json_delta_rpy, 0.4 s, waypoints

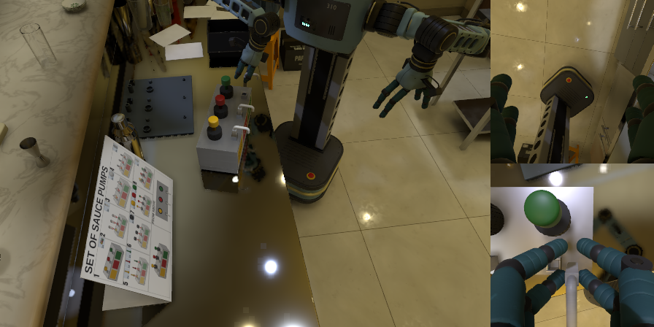R 403 -162 208, 16 -33 -93, -92 -38 -2, 8, tips 18 -12 131, 19 12 131, -19 12 131, -19 -13 132. L 422 380 337, 0 0 -100, 73 -69 0, 112, tips 19 66 131, 19 -66 131, -19 -66 131, -19 66 131. Base. Camera 1259 367 1000, -52 -31 -80, -51 86 0

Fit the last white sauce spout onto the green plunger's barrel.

{"right": {"position": {"x": 11.4, "y": 4.7, "z": -2.3}, "rotation": {"roll": 1.4, "pitch": 0.8, "yaw": -1.0}, "thumb": {"thumb_x": 0.0, "thumb_y": -0.1, "thumb_z": 0.1}, "index": {"index_x": 0.0, "index_y": -0.4, "index_z": 0.1}, "middle": {"middle_x": 0.0, "middle_y": -10.7, "middle_z": -4.7}, "ring": {"ring_x": 0.0, "ring_y": 10.2, "ring_z": -5.0}}, "base": {"forward": 0.1, "left": -0.1, "turn_left": 0.0}}
